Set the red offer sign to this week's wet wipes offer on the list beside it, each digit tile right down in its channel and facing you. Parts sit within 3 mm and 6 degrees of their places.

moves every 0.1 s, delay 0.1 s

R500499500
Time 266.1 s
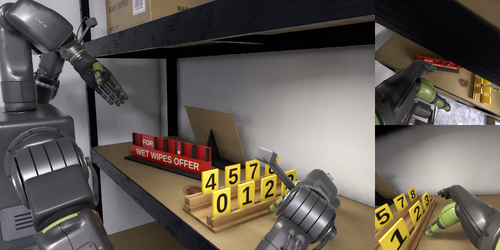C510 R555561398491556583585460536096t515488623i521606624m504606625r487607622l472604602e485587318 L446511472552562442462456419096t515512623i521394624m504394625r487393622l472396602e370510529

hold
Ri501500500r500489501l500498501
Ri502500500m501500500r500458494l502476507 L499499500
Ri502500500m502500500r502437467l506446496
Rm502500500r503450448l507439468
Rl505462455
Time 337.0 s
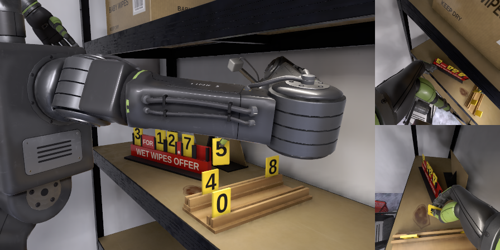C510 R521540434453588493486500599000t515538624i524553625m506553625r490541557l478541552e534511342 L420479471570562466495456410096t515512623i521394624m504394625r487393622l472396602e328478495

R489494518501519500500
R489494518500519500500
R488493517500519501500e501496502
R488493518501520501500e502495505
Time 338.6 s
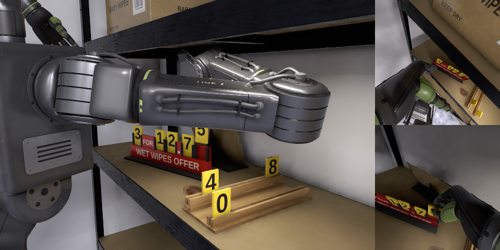C510 R511534464464588533566499575000t515538624i524553625m506553625r490542556l478542551e538511360 L420479472570562466495456410096t515512623i521394624m504394625r487393622l472396602e328478495

hold
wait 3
R500499499
hold
hold
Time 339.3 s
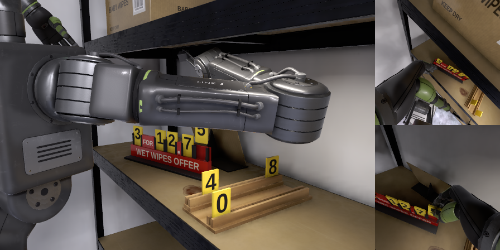C510 R511534464464588533566499575000t515538624i524553625m506553625r490542556l478542551e538511360 L420479471570562466495456410096t515512623i521394624m504394625r487393622l472396602e328478495

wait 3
R498500499501501499500
R497501499502502498500
R499503499
R501505500
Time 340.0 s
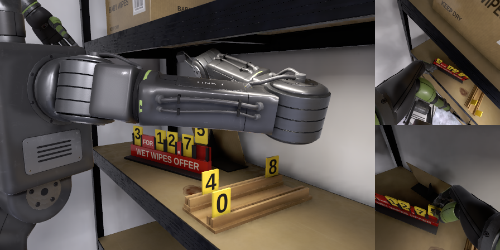C510 R511534464466588534567497574000t515538624i524553625m506553625r490542556l478542551e538511360 L420479471570562466495456410096t515512623i521394624m504394625r487393622l472396602e328478495

R501507501
R500508501
R500506500
hold
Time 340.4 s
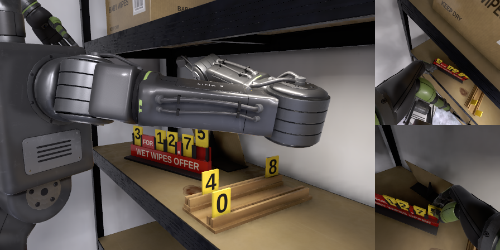C510 R511537465467588535567496574000t515538624i524553625m506553625r490542556l478542551e538513360 L420479471570562466495456410096t515512623i521394624m504394625r487393622l472396602e328478495

hold
hold
R499505498
R499513498
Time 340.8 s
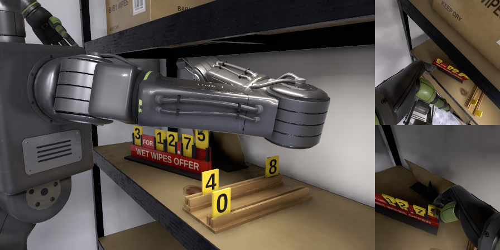C510 R511538465467588535567497574000t515538624i524553625m506553625r490542556l478542551e538513360 L420479471570562466495456410096t515512623i521394624m504394625r487393622l472396602e328478495

R499516499
R499515499
R499511499
R500507499
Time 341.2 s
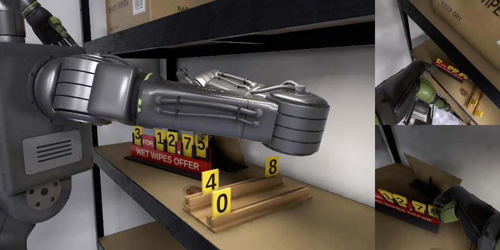C510 R511545465466588535567497574000t515538624i524553625m506553625r490542556l478542551e538516358 L420479471570562466495456410096t515512623i521394624m504394625r487393622l472396602e328478495

hold
hold
hold
R499499499t501509497i499495498m500495498
R499500499t501500500i500499500m500499500
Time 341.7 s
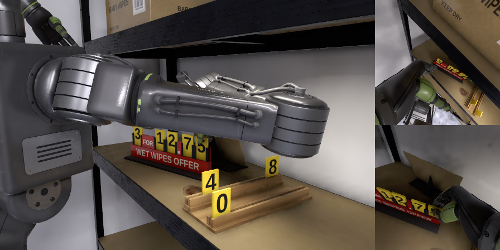C510 R511547464467588535567497574000t515538624i524553625m506553625r490542556l478542551e537516358 L420479471570562466495456410096t515512623i521394624m504394625r487393622l472396602e328478495

Rt500498500i500502500m500502500
R499498499t500496500i500504500m500504500
R499493499t500490500i501511500m500512500r500499502l500499501
R499485499500499501500t500486500i500516500m500516500r500497503l500500503
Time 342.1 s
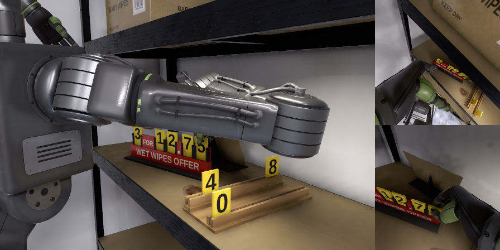C510 R511546464466588535567497574007t515535624i524556625m506557625r490542556l478542551e537516358 L420479471570562466495456410096t515512623i521394624m504394625r487393622l472396602e328478495

R498478497499498501500t500491500i500512500m500511500r500499506l500499503e502487500
R495475496499496501500i499506500l501498506e502487500
R484483494499492501500r500499503
R473493491500487501500r500500502l500500503
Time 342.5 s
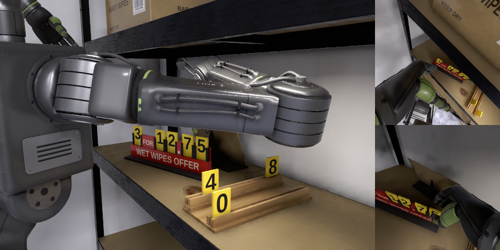C510 R510538464464587533565498576031t515524624i524570625m506570625r490540562l478540555e538512358 L420479471570562466495456410096t515512623i521394624m504394625r487393622l472396602e328478495

R466500489500484500500r500500502l500500502
R464504489500483500500r500500502
R464505489500483500500r500500502
R466505490500484500500
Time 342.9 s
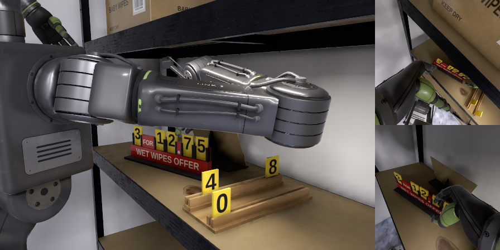C510 R494538459457588522543499590031t515524624i524570625m506570625r490540565l478539559e538513359 L420479471570562466495456410096t515512623i521394624m504394625r487393622l472396602e328478495

R469505491500485501500
R471504491500487501500
R475503492500489500500
R479502493500490500500
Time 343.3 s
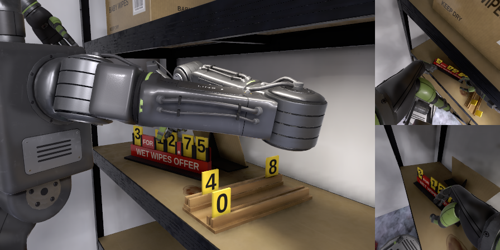C510 R480541455453587512523499597031t515524624i524570625m506570625r490540565l478539559e538514362 L420479472570562466495456410096t515512623i521394624m504394625r487393622l472396602e328478495

R483501494500492500500
R487501495500494500500
R493501497
R497500498
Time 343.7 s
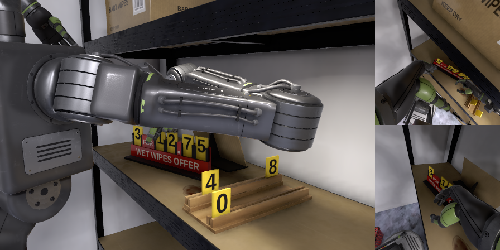C510 R474542454452588507513499599031t515524624i524570625m506570625r490540565l478539559e538516365 L420479472570562466495456410096t515512623i521394624m504394625r487393622l472396602e328478495

hold
hold
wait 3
R501499499
hold
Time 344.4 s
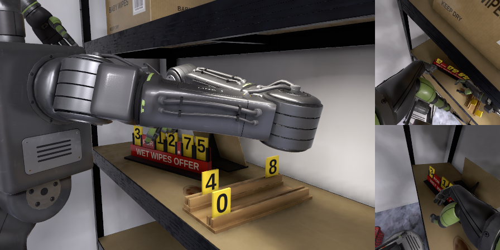C510 R474542453452587507513499599031t515524624i524570625m506570625r490540565l478539559e538516365 L420479472570562466495456410096t515512623i521394624m504394625r487393622l472396602e328478495

hold
R499499499
hold
hold
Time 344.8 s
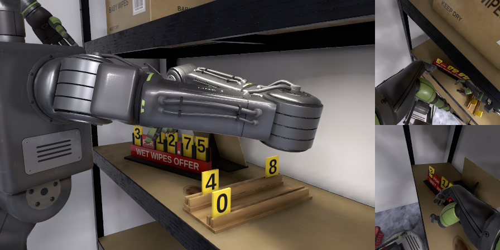C510 R474542453452587507513499599031t515524624i524570625m506570625r490540565l478539559e538516365 L420479472570562466495456410096t515512623i521394624m504394625r487393622l472396602e328478495

hold
hold
hold
hold
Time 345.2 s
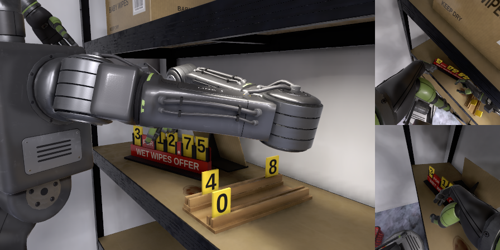C510 R474542454452587507513499599031t515524624i524570625m506570625r490540565l478539559e538516365 L420479472570562466495456410096t515512623i521394624m504394625r487393622l472396602e328478495

done
